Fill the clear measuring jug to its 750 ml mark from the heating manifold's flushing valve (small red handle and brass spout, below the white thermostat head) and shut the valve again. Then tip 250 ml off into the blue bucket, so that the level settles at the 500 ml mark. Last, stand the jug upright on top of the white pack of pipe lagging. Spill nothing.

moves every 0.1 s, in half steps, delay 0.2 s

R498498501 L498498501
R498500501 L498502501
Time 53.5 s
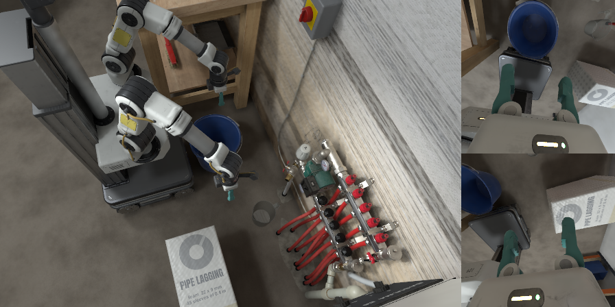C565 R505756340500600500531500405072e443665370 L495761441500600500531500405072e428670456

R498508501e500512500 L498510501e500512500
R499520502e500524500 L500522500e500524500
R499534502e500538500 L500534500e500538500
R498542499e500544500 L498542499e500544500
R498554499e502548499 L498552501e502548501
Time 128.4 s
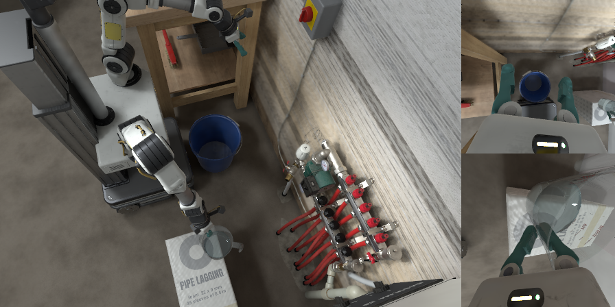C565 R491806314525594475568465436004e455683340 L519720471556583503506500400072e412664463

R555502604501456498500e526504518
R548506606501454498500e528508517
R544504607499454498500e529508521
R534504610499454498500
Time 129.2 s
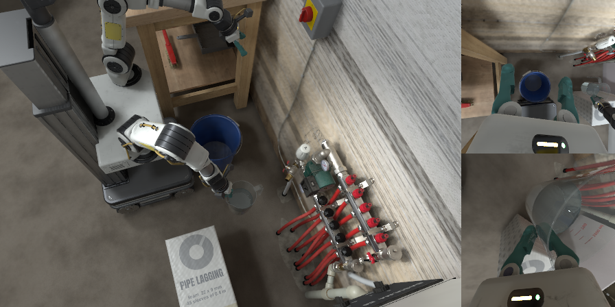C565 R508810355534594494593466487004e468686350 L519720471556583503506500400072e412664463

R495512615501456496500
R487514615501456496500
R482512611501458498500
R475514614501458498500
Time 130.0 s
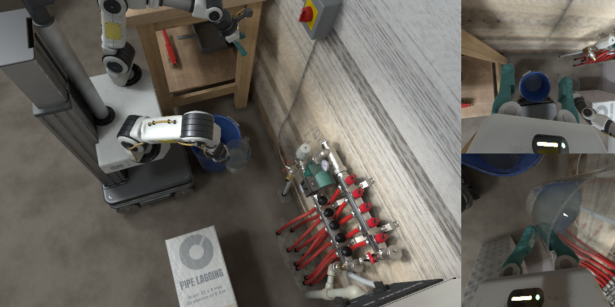C565 R503817399532594514585466541004e482695367 L519720471556583503506500400072e412664463

R454516601502466499500e521530556
R449516602502466499500e517532561
R447516601502466499500
R448514593502468499500e500522584
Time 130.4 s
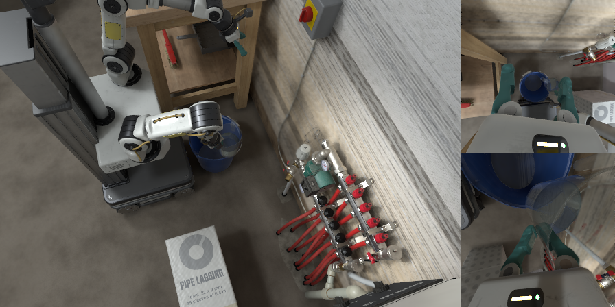C565 R495822420527594521573466560004e487701380 L519720471556583503506500400072e412664463

R450514585503470497500
R459510569503476497500
R467506555502482499500
R479500536502488499500
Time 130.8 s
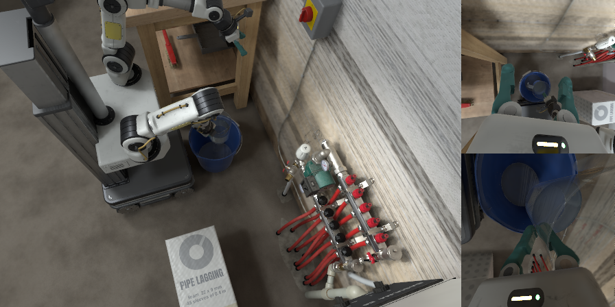C565 R485826437522594526559466573004e486705396 L519720471556583503506500400072e412664463

R485498523
R493496510503498497500
hold
hold
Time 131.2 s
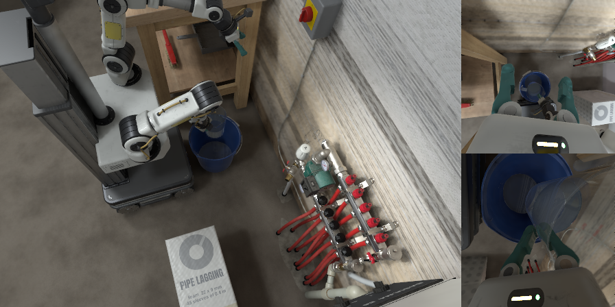C565 R482827443520594527555466576004e485706401 L519720471556583503505500400072e412664463

hold
hold
hold
R500492500
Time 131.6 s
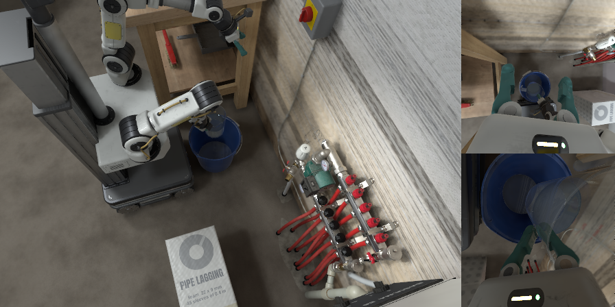C565 R482827443521594527555466576004e485706401 L519720471556583503505500400072e412664463

hold
R500492500
hold
hold
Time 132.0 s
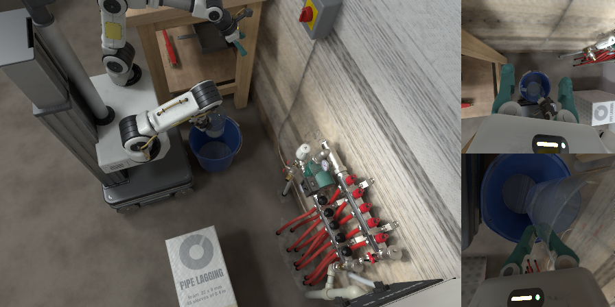C565 R482827443521594527555466576004e485706401 L519720471556583503505500400072e412664463

R499496502506498500500
R499494504515498500500
R498494506523500500500
R498496506527502500500
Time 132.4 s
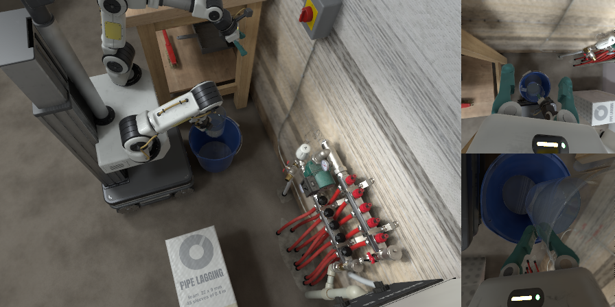C565 R482827443520593531554463576004e486707398 L519720471556583503505500400072e412664463

R498498508531500501500e530556411
R497500510535500502500
R497500510537500503500
R497502510537502501500
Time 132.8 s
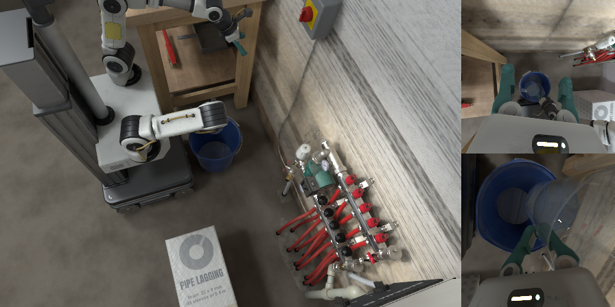C565 R482827445519585548555450567004e492717383 L519720471556583503505500400072e412664463

R498504508537502501500
R498506508539500501500
R496508505537500503500
R496510505535500502500e454602403
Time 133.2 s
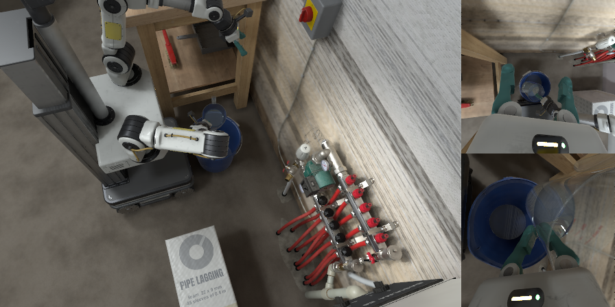C565 R482829446518571568556436553004e492733364 L519720471556583503505500400072e412664463

R496510505533502501500
R497510503532500499500
R497508503529500500500
R496508501529500502500
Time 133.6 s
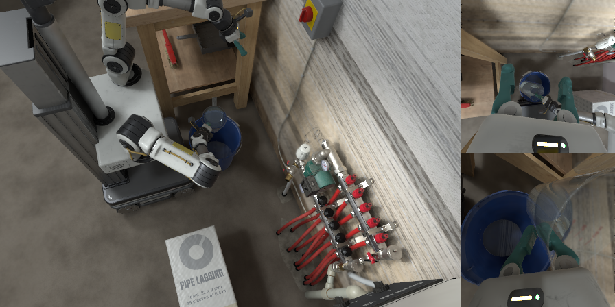C565 R482832447517556581557427538004e482751347 L519720471556583503505500400072e412664463

R494508500525502501500
R498506501519502499500
R501500504511502497500
hold
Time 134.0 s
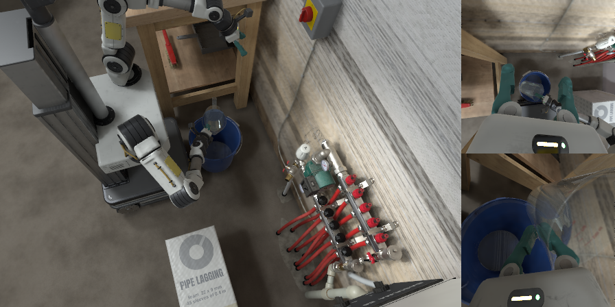C565 R481834447517543589558423526004e460771336 L519720471556583503505500400072e412664463

hold
hold
hold
hold
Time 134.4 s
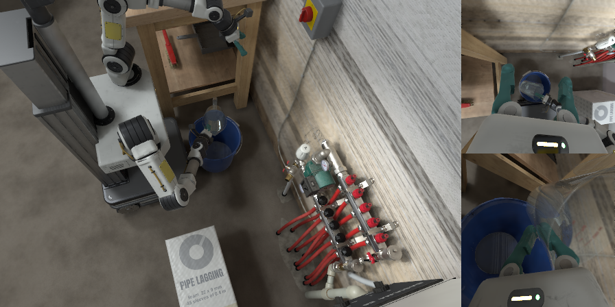C565 R482835447517542589558422525004e456774336 L519720471556583503506500400072e412664463

R497492503
R494492505
hold
hold
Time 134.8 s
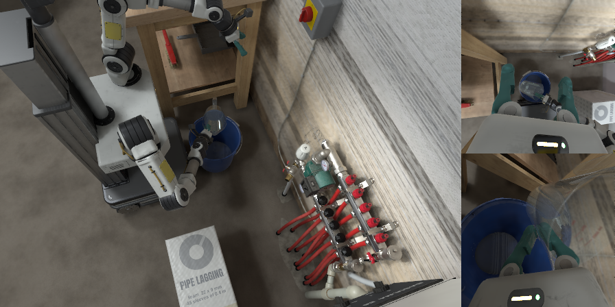C565 R482835447517542589558422525004e456773336 L519720471556583503505500400072e412664463

R497492503
hold
hold
hold
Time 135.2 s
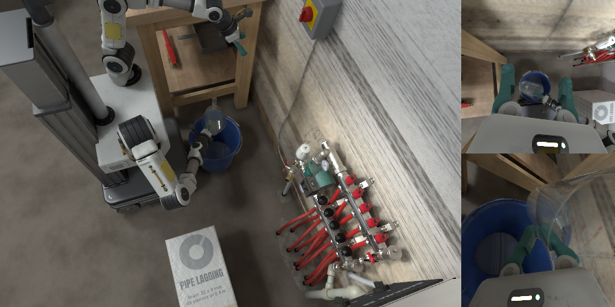C565 R481835448517542589558422525004e456773336 L519720471556583503505500400072e412664463

hold
hold
hold
hold
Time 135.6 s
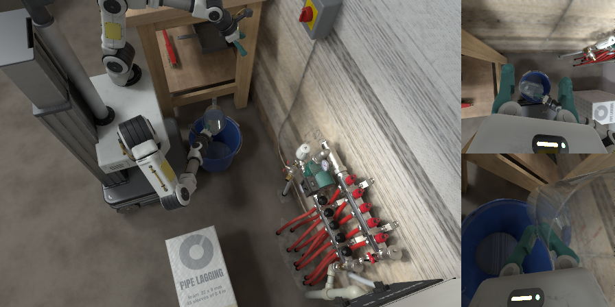C565 R481835448517542589558422525004e456773336 L519720471556583503505500400072e412664463

hold
hold
hold
hold
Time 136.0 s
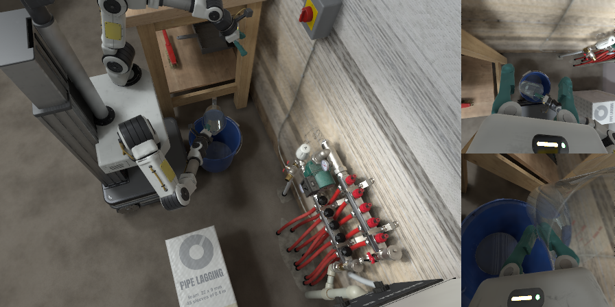C565 R481835448517542589558422525004e456773336 L519720471556583503505500400072e412664463

hold
hold
Re461522497
hold
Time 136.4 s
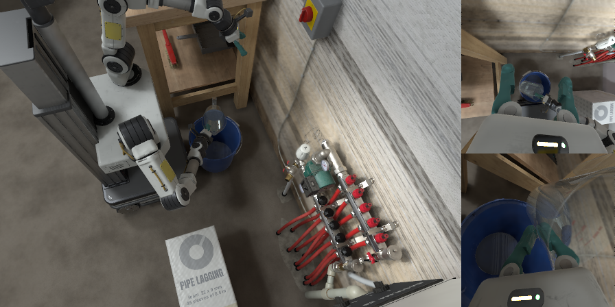C565 R481835448517542589558422525004e456773336 L519720471556583503505500400072e412664463

Re440534499
R496494505506500500500e443534504
R496496505513500500500e443534508
R494496505515500498500
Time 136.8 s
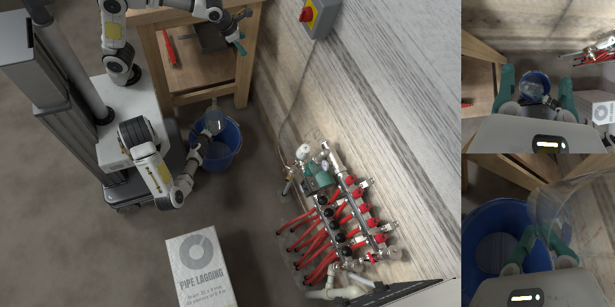C565 R482835447517542589558423525004e448778336 L519720471556583503505500400072e412664463

R499498504513500498500
R499496502509500498500e454524514
R499498502507500498500e472514509
Re482508505
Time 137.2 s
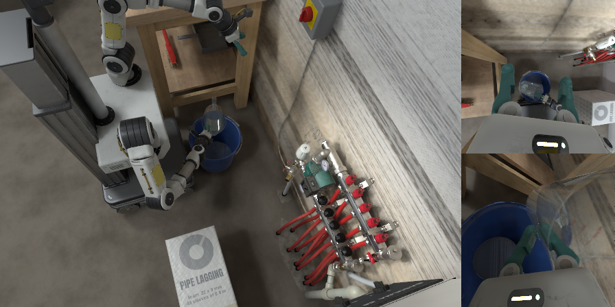C565 R481836448517535592558421520004e440783338 L519720471556583503505500400072e412664463

hold
R500494500504500499500
hold
hold
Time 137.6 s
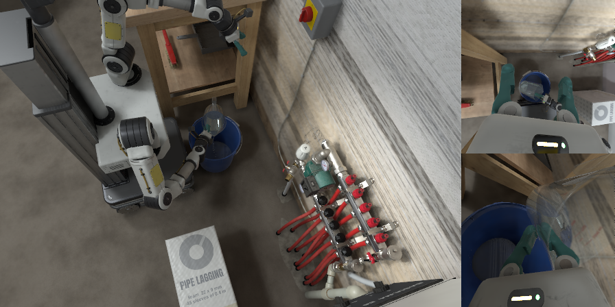C565 R481836448517534592558421519004e438784339 L519720471556583503505500400072e412664463

hold
hold
hold
hold
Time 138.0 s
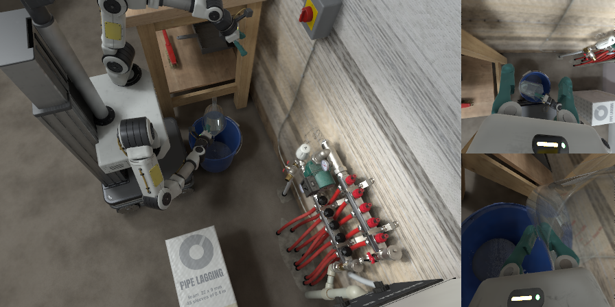C565 R481836448517534593558421518004e438784339 L519720471556583503505500400072e412664463

hold
hold
hold
R498494499496500499500
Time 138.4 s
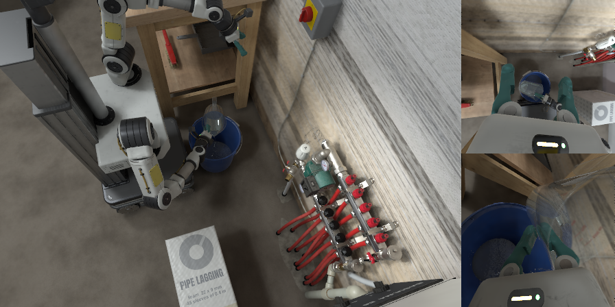C565 R481836448517534593558421518004e438784339 L519720471556583503505500400072e412664463

R496490499490500499500
R495486496482500497500
R497478497480500496500
R499470502474498495500
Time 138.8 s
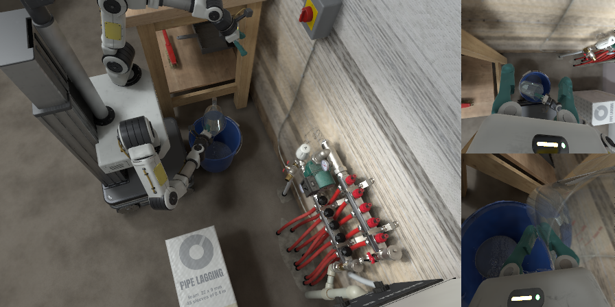C565 R481835447518541589559423524004e453775336 L519720471556583503506500400072e412664463

R501468504468498495500
R499470502464496496500
R499474498464498496500
R499478496464498494500
